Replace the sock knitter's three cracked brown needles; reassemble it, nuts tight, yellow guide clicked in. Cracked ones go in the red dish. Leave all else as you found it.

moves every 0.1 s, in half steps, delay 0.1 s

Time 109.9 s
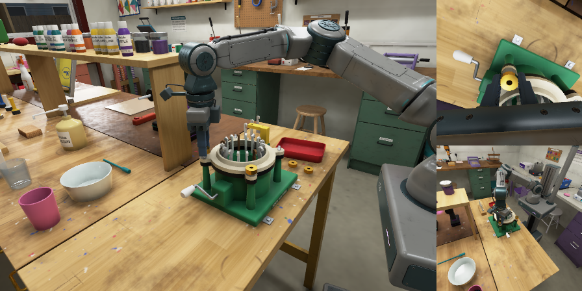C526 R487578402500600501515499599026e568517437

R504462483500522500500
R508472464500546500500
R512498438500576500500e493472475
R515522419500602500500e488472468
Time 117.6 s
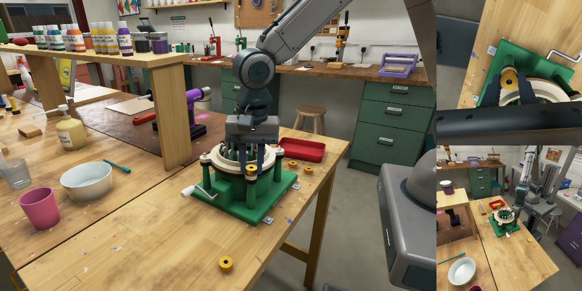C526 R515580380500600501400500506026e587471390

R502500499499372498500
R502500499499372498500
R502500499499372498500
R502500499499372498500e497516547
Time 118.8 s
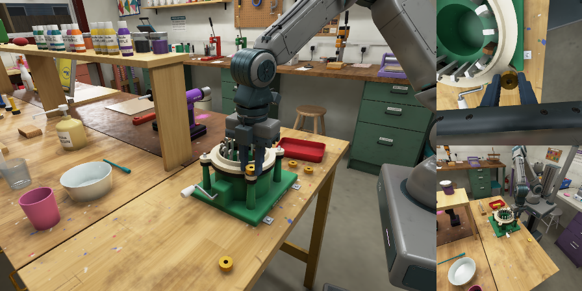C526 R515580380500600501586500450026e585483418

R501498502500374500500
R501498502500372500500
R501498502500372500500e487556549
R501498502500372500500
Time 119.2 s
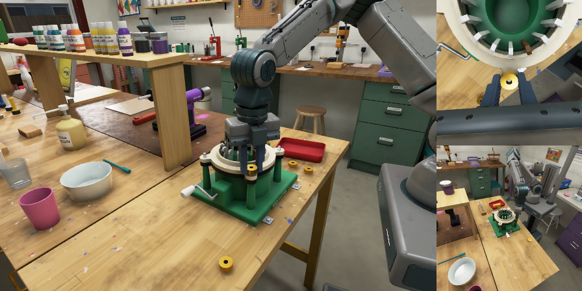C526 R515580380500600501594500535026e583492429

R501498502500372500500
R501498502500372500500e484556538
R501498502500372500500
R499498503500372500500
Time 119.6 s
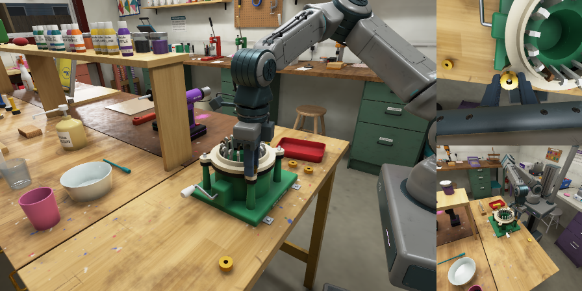C526 R516580380500600501531499595026e580504437

R500498500500380500500e484552524
R500498500500422500500
R500498500500468500500
R500498500500494500500
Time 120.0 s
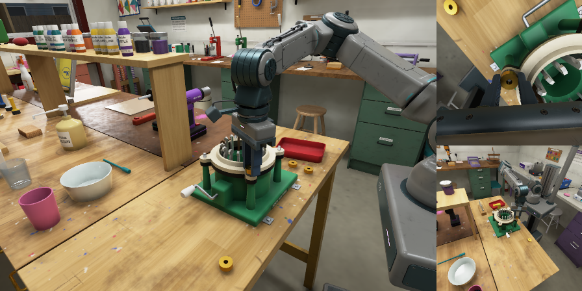C526 R516580380500600501460499591026e577514442

hold
hold
R500498500500500500510
hold
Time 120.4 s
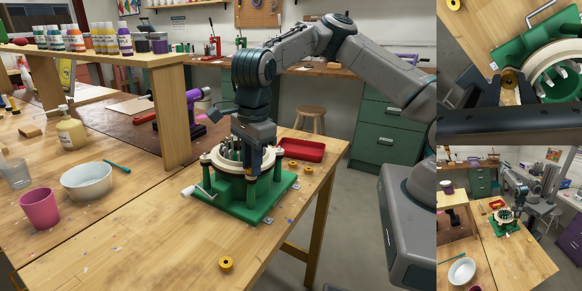C526 R516580380500600501454499589026e577514442

R500500500
hold
R500502500500526500500
R502500499500574500500
R502500499500610500500e515454478
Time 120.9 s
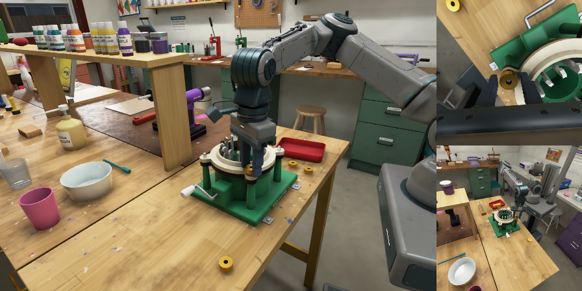C526 R515580380500600501459499591036e577513442

R502498499500624500500
R500500500500624500500e513450470
R500498500500626500500
R500500500500626500500
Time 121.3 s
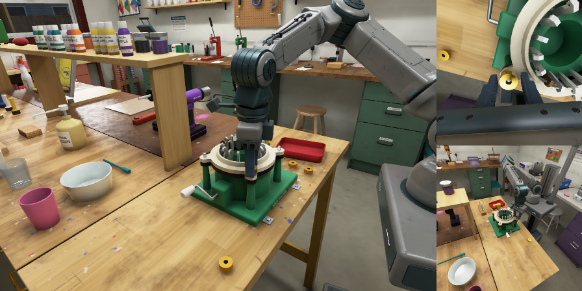C526 R516580380500600501537499593036e580503437

R501500502500626500500e515448459
R500500500500624500500
R500500500500624500500
R500498500500626500500e512452449
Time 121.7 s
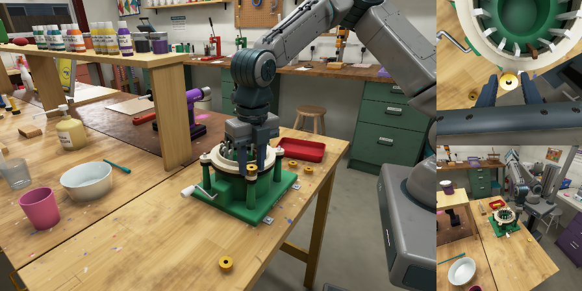C526 R516580380500600501595500531036e583492428

R500498500500626500500
R500500500500626500500
R500500500500624500500e506464445
R500500500500624500500
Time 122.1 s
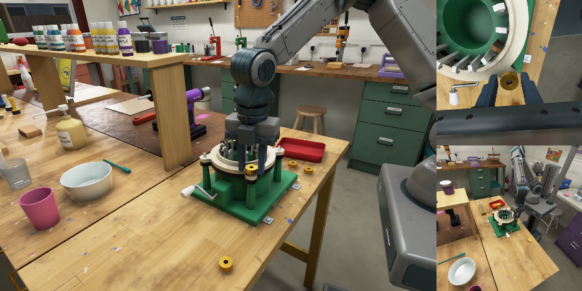C526 R515580380500600501585500447036e585483417

R501500502500626500500
R500498500500626500500e504474450
R501498497500626500500
R500500500500624500500
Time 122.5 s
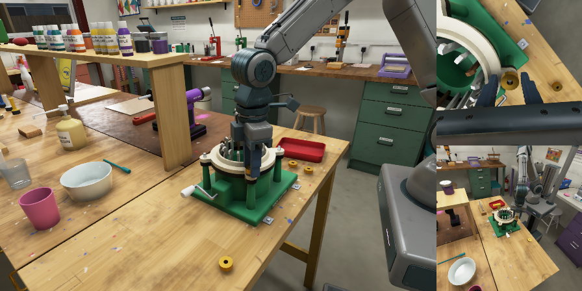C526 R515580380500600501513501401036e587477406

R500500500500624500500
R500500500500624500500e501488462
R500500500500626500500
R500500500500626500500
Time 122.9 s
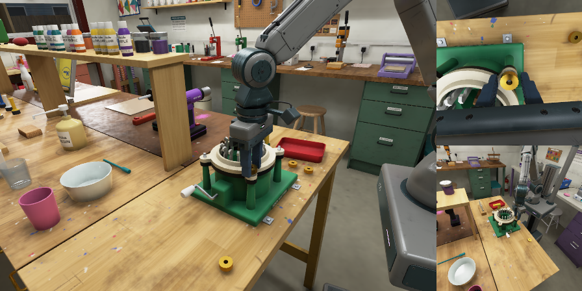C526 R515580380500600501433500426036e587473397

R500498500500626500500e500492470
R500498500500624500500
R501500502500624500500
R500500500500626500500
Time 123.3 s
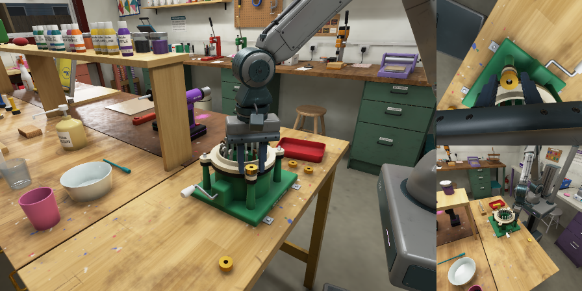C526 R515579380500600500400500505036e587471391

R502500499500626500500
R500500500500608500500e499498483
R500500500502578499500
R500500500502546499464
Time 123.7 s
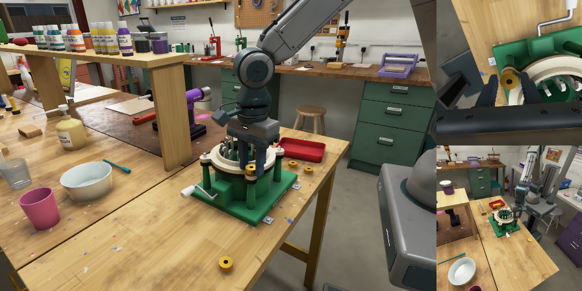C526 R515579380500600500437500577036e587470385

R500500500500520500500
hold
hold
R501500502500472500500
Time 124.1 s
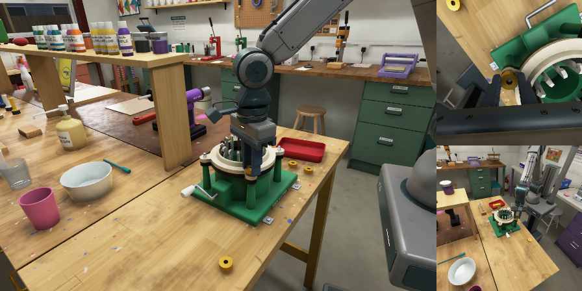C526 R515579380500600500454500589026e587470384

R501500502500426500500
R501500502500388500500
R500500500500372500500e502504530
R500500500500370500500
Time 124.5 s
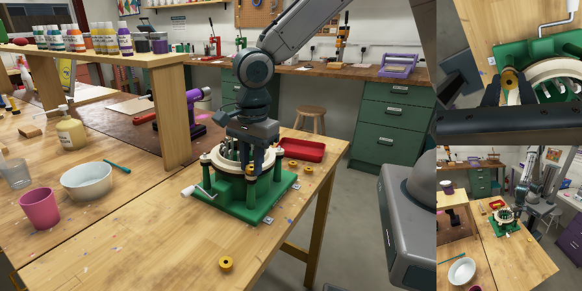C526 R515579380500600501421500561026e587471386

R500500500500370500500
R500500500500372500500
R500500500500372500500e501508537
R501500502499372498500
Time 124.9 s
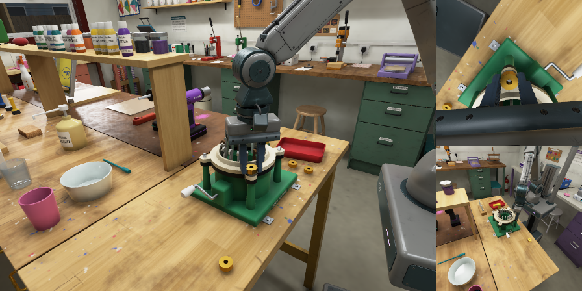C526 R515579380500600501403500476026e587472392

R500500500499370498500
R500500500499370498500
R500500500500372500500e499518546
R500500500500372500500
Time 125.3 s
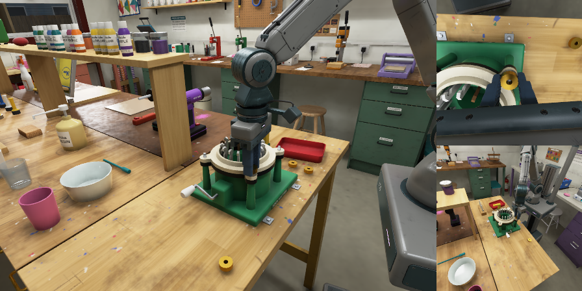C526 R515580380500600501448501414026e587474400

R500500500500372500500
R500500500499372498500e494528555
R500500500499372498500
R500500500500370500500
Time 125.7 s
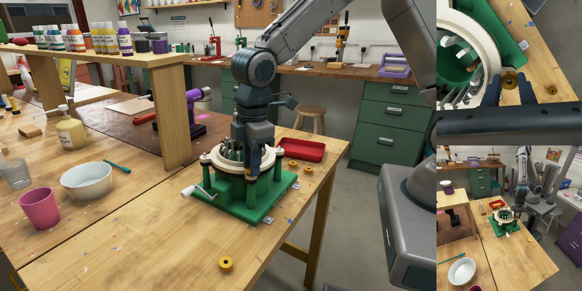C526 R515580380500600501544501410026e586479410

R500500500500370500500e492540560
R500500500500372500500
R500500500500372500500
R500500500499372498500e487552556
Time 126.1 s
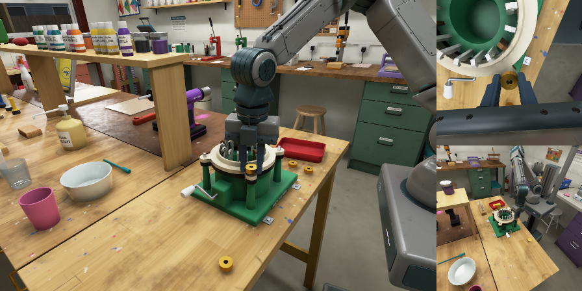C526 R515580380500600501598500479026e585486422

R500498500499372498500
R500498500500372500500e485558550
R500498500500370500500
R500498500500370500500
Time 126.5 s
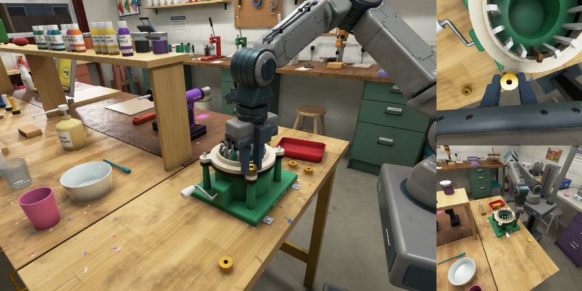C526 R515580380500600501577499563026e582497432

R500498500500372500500e485556535
R500498500500372500500
R500498500500372500500
R500498500500398500500e487544521
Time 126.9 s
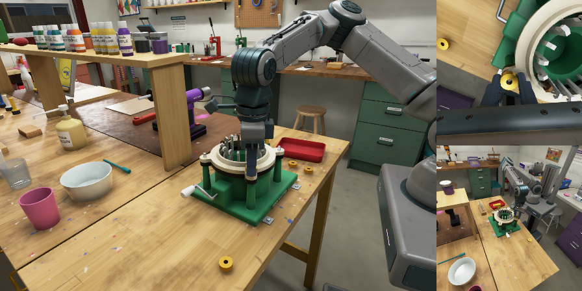C526 R515580380500600501510499600026e579508440

R500500500500446500500
hold
R500500500500498500500
hold
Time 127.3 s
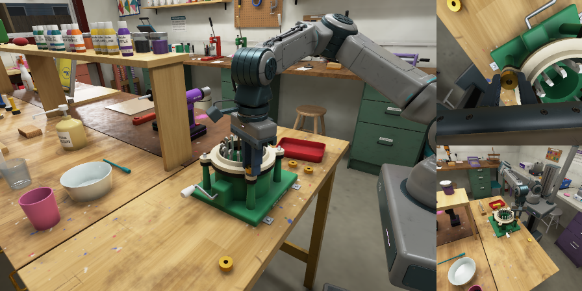C526 R515580380500600501454499589026e577514442

hold
R501500502500500500510
hold
hold
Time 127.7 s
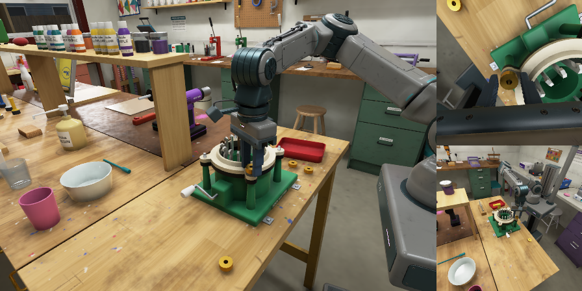C526 R515580380500600501454499589036e578514442

hold
R499500498500508500500
R500500500500548500500
R500498500500594500500e509460481
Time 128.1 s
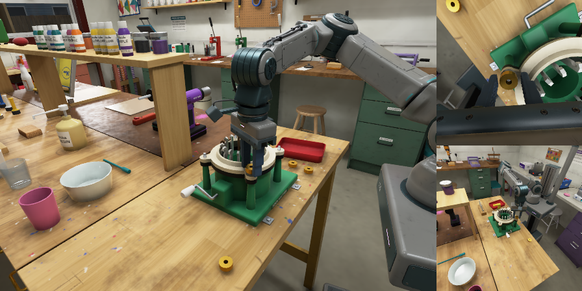C526 R515580380500600501458499591036e578514442

R502498499500620500500
R500500500500626500500
R500500500500626500500e513448466
R500498500500626500500
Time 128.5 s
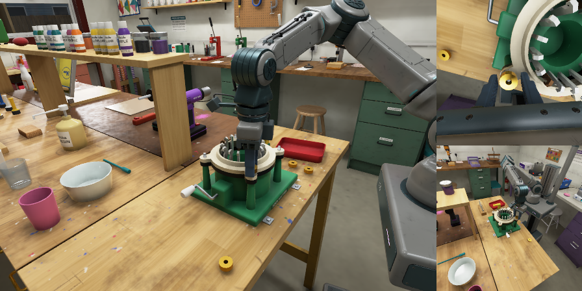C526 R515580380500600501537499593036e580504438

R500498500500624500500
R500500500500626500500e513448455
R501500497500626500500
R502500499500626500500
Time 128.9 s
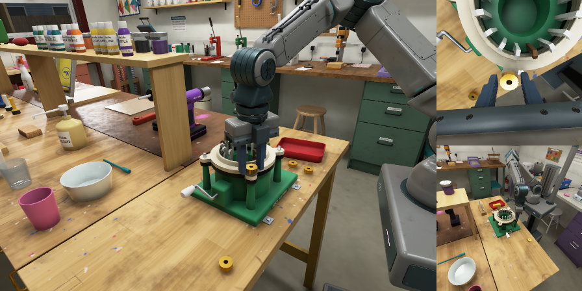C526 R515580380500600501595500531036e583494429

R500498500500624500500e511454449
R500500500500624500500
R500500500500624500500
R500500500500626500500e509464446
